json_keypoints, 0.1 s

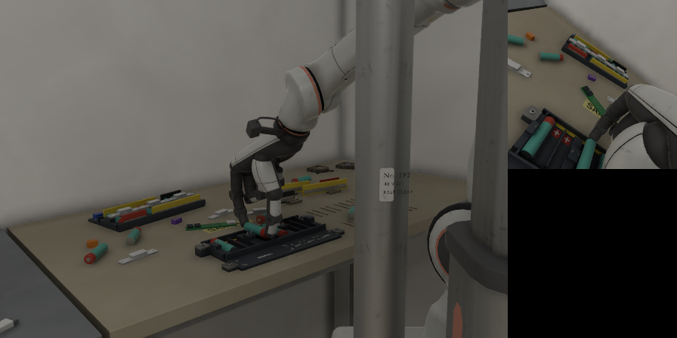R 387 313 843, 0 1 -100, 75 66 0, 39, tips 21 25 177, 21 106 178, 9 64 89, -14 61 80, -31 60 73. Base. Camera -549 246 1149, 98 7 -21, 7 -100 -3
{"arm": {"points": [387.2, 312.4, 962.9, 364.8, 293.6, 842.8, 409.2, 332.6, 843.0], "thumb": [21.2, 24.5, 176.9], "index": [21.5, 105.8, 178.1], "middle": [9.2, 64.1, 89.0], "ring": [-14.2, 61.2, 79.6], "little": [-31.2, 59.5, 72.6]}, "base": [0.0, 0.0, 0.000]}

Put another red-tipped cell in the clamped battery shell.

{"arm": {"points": [387.1, 312.7, 957.3, 370.5, 298.3, 837.3, 403.5, 327.4, 837.3], "thumb": [21.4, 35.2, 175.6], "index": [22.5, 95.2, 176.7], "middle": [9.2, 64.2, 89.1], "ring": [-14.4, 61.6, 79.3], "little": [-30.4, 58.9, 73.1]}}
